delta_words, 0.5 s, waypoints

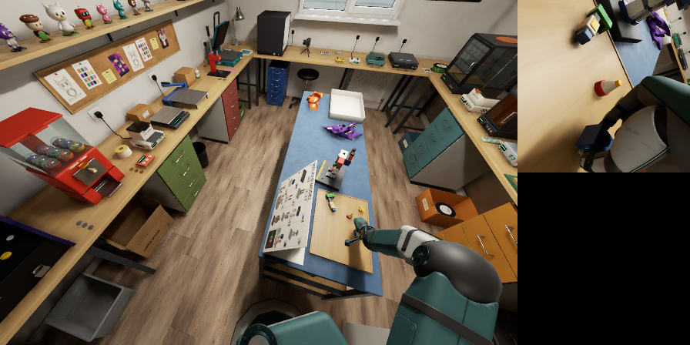R 489 848 293, 31 95 -7, 16 1 99, 17, tips 15 24 125, 15 67 125, 6 44 73. Base. Head 77 52. Camera 1688, 0 79 62, 100 0 0

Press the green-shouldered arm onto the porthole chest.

R right 23 down 12 near 1 cw 2 tipright 1 close 2t500501500i500499500m500500500 B500500500 E500500
